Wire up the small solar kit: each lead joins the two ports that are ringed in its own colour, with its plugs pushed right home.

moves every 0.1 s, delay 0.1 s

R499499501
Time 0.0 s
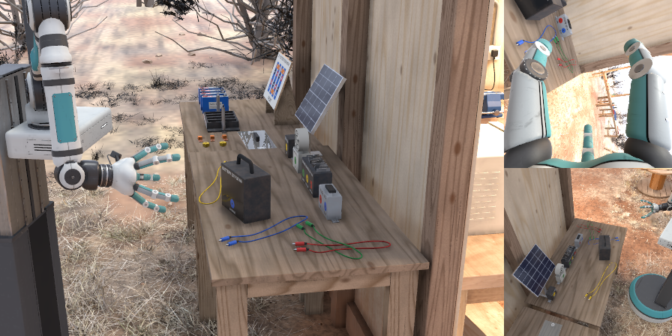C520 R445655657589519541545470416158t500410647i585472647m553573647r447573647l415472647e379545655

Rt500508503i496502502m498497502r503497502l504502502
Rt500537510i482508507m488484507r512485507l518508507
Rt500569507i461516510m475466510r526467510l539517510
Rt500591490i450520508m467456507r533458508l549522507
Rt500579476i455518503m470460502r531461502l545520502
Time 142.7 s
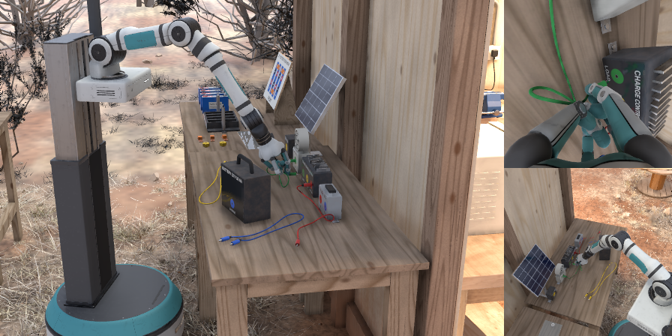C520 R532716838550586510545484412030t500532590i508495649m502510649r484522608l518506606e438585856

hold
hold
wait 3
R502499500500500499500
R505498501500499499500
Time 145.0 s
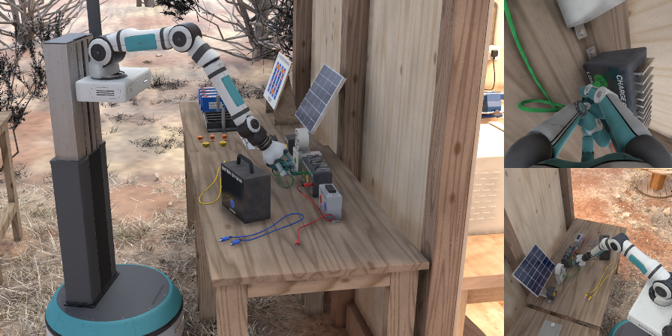C520 R539716839568573509535479409029t500532591i500491645m495507646r484522608l518506606e439590856

hold
Rm503499501
R502498500i514502506m500497499
R499498500
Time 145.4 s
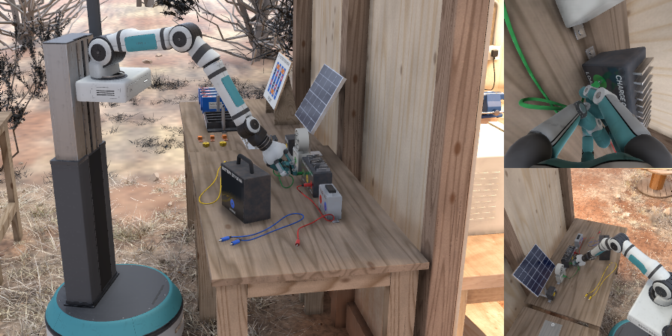C520 R540716839568573509534479408030t500532590i499492645m498509648r484522608l518506606e439590856

R498499500
Ri512503506m497495498
Ri510503505m495494496
hold
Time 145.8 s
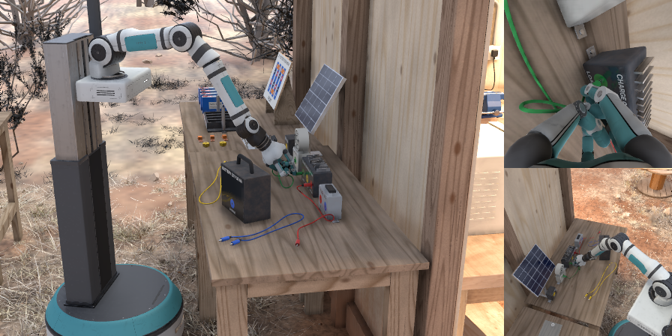C520 R539716839568573509534479408029t500532591i501491646m498508648r484522608l518506606e439589855

hold
Ri508497502m504506502
Rm505507502
Ri508498501
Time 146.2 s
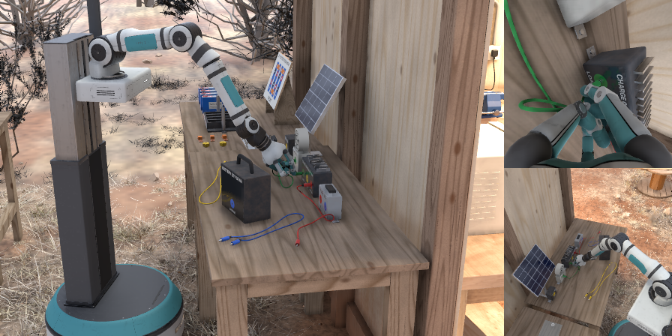C520 R539716839568573509534479408029t500532590i502490646m496508647r484522608l518506606e439589855

Ri509500501m506506502
Ri510502501m509504501
Ri510503501m510503501
Ri510502500m509504501
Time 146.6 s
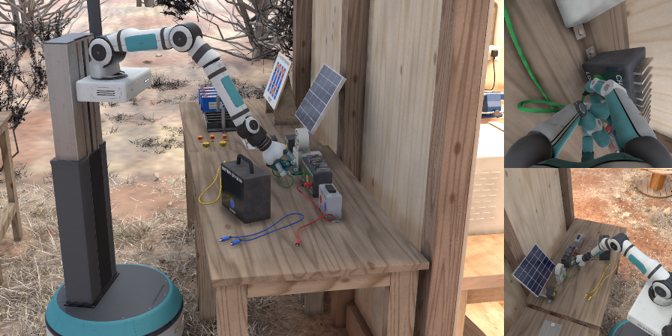C520 R540716839568572509534479408034t500532591i514490648m504514649r484522608l518506606e439589856

Ri509501500m507505500
Ri509499499m506506500
Ri508499499m506506500
Ri508498499m506506499
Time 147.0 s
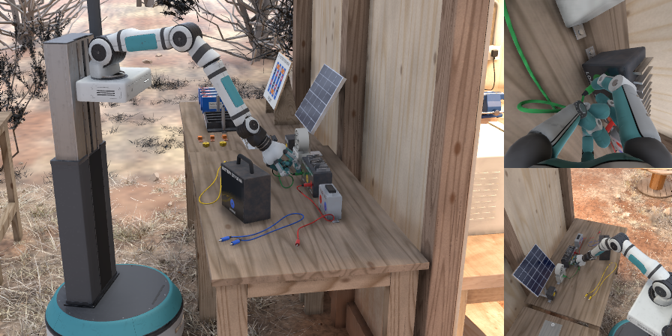C520 R540716839568572509534479408039t500532590i524492647m513519649r484522608l518506606e439589856

Ri508498500m505506499
R499498500500500501500m505506499
R499494500500499504500m503505498
R499489499499499507500
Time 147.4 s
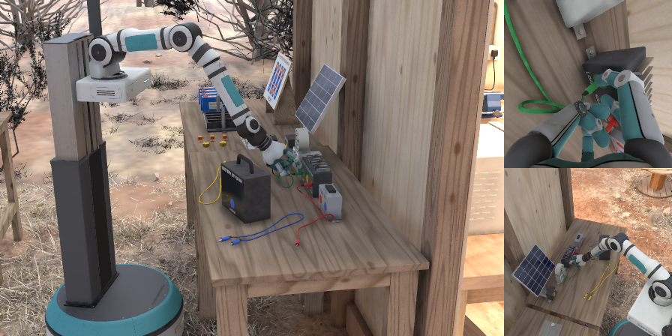C520 R539716839567573509535480409045t500532591i532490647m519526648r484522608l518506606e439589856

R499487499499499509500
R500487499499499508500
R500489499499499508500
R499489498499499508500
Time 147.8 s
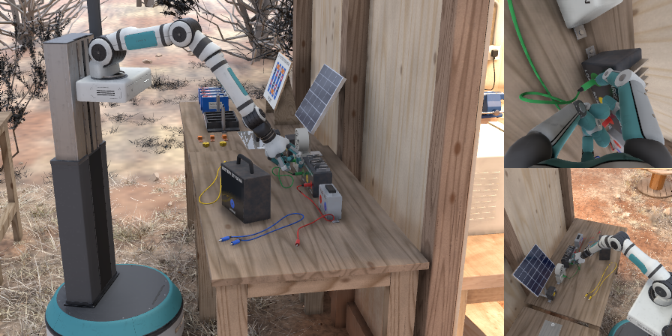C520 R540711839558581509539482409046t500532591i533489647m520528646r484522608l518506606e439585857

R499490498499499507500
R498492499499499506500
hold
R498498500
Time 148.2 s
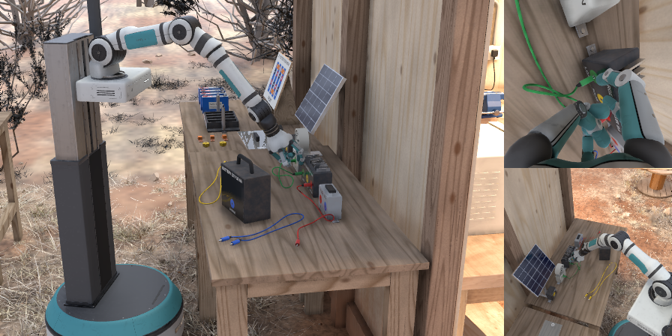C520 R540708838550586508541485410047t500532590i533489647m520528646r484522608l518506606e438583858

hold
hold
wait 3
R497507500500500497500
R495516501501499494500
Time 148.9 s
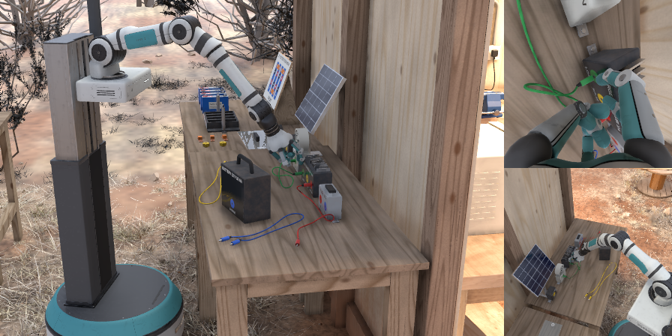C520 R540708838550586508541484410046t500532590i533489647m520528646r484522608l518506606e438583858

R493520501501499492500
R494518499501499492500
R493517499501499493500
R494515500501499493500
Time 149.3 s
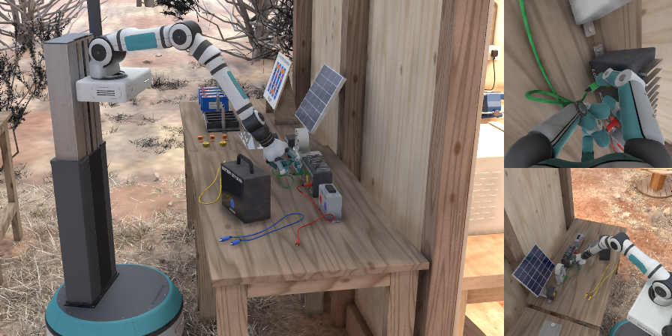C520 R537717838559580511541482411047t500532591i533489647m520528646r484522608l518506606e439588856

R497509500500499495500
hold
hold
hold
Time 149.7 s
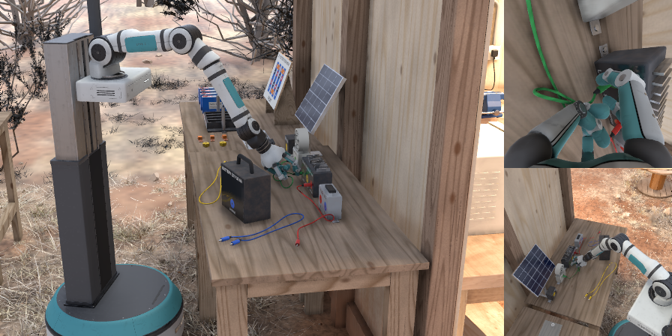C520 R537720838563577512541480411046t500532590i533489647m520528646r484522608l518506606e439591854

hold
Ri492503501m496493501
hold
Ri492503501m496493501
Ri492502501m495493501
Ri492502500m495493501
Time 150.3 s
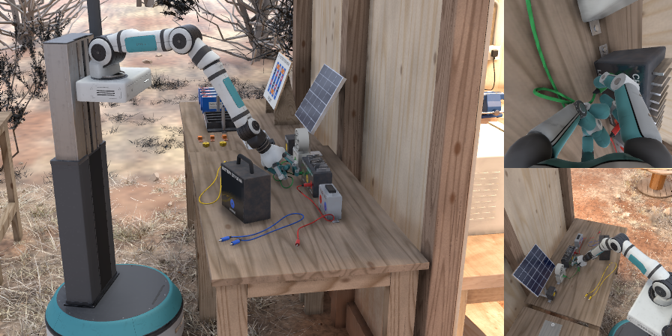C520 R537720838563577511541480411042t500532591i526492648m517523647r484522608l518506606e439591854

Ri492502500m495493500
Ri492503500m495493500
Ri492503500m495493500
Ri493504499m495493499
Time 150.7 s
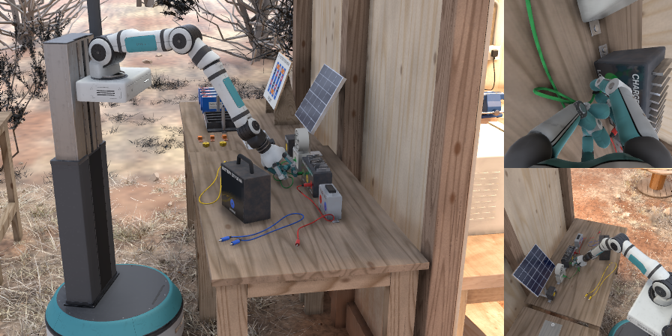C520 R537720838563577512541480411036t500532590i518493649m511516649r484522608l518506606e439591854

Ri493505499m496493499
Ri493507498m496492499
Ri493507498m496491498
Rm497490497
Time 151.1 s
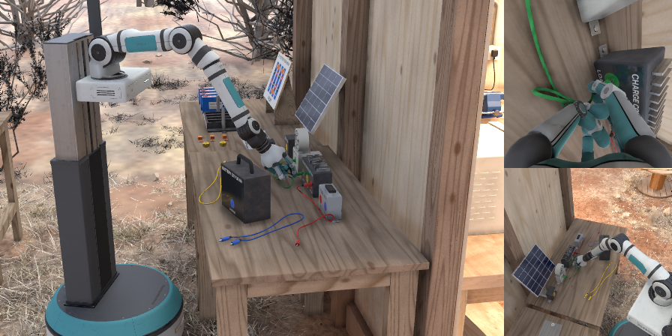C520 R537720838563577512541480411033t500532591i513494650m507513650r484522608l518506606e439591854

hold
R500497501500501498500
R503495502501502496500
R504495502501502494500
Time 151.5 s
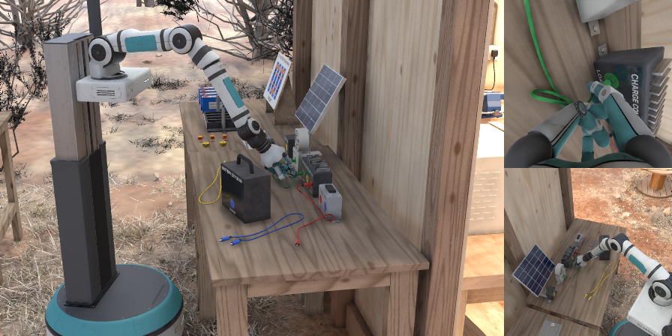C520 R537720838564576511540479411032t500532590i512494650m506512651r484522608l518506606e439591854

R505496502501503492500
R506496502501503492500
R507496502501502493500
R506497501i504509501m506494500
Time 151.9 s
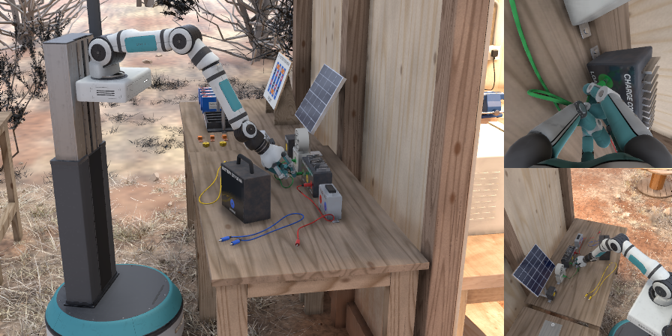C520 R538718839571570510535478409030t500532590i505492648m500510648r484522608l518506606e439591855

Ri506509502m508496501
Ri508509502m509497502
hold
Ri508508503
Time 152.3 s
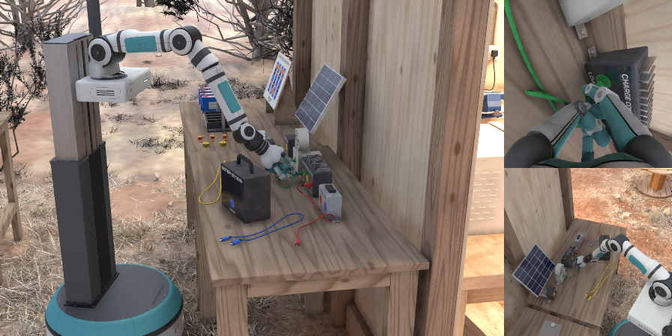C520 R539718839573568510533477408030t500532591i503491647m498509648r484522608l518506606e439592855

hold
R505497501
R507496501
R509494502
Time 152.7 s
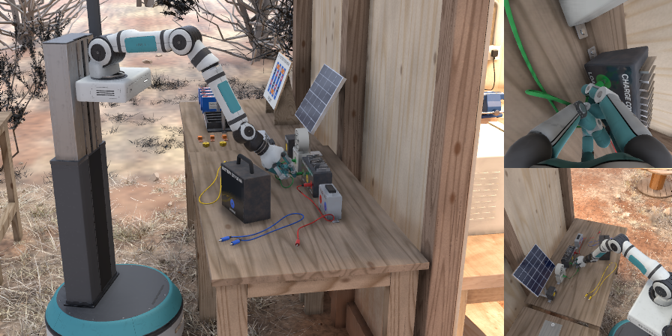C520 R539718839573568509533477408030t500532590i503491647m498509648r484522608l518506606e439592855

R510494502
R511494502
R510495502
R509495501500500498500
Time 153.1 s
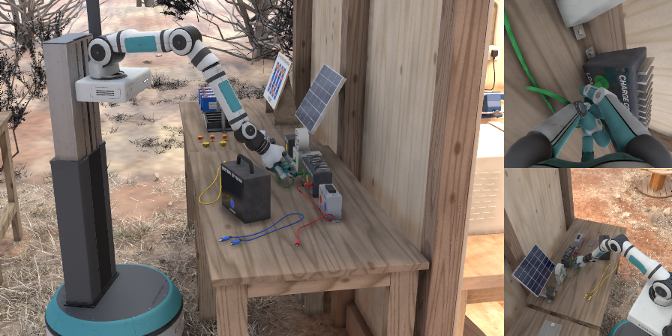C520 R540718839573568509533477408030t500532591i500490646m495508646r484522608l518506606e439592855

hold
hold
R511495502
R513493503
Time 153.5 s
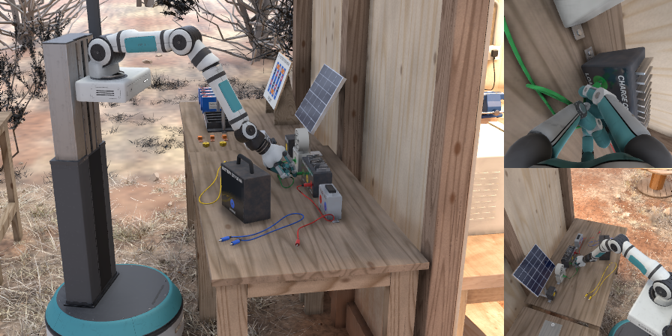C520 R540718839573568509533477408030t500532590i499490645m494508646r484522608l518506606e439592855

hold
hold
R508497501
hold
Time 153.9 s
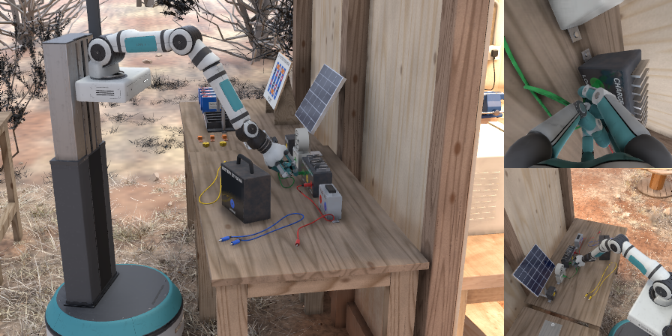C520 R542717840573568509533477408030t500532591i498490645m493508645r484522608l518506606e440592856

hold
R503498501
R498499500
R495500499
R493500499
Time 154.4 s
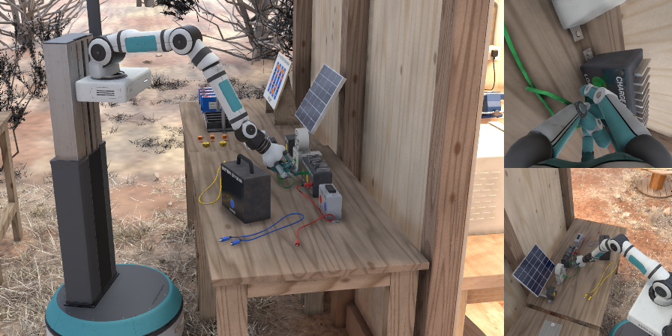C520 R540717839573568509533477408030t500532590i503491647m498509648r484522608l518506606e439592855

R491501499i506508502m507495500
R490501499i500508499m502492498
R492500500i495506497m498491496
R495499500
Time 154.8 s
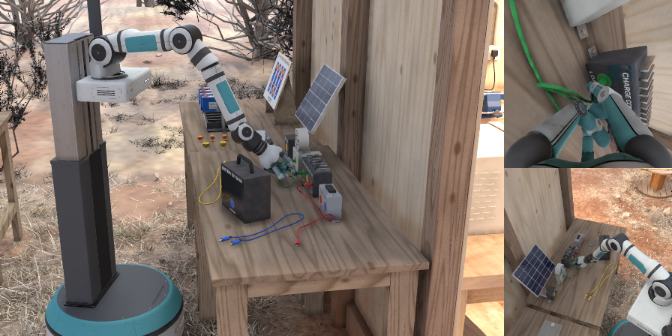C520 R537718839574567509533477408033t500532591i512494651m507512651r484522608l518506606e439591854

hold
hold
Ri508498501m505506501
Ri509499501m506506501
Ri509500501m507505501
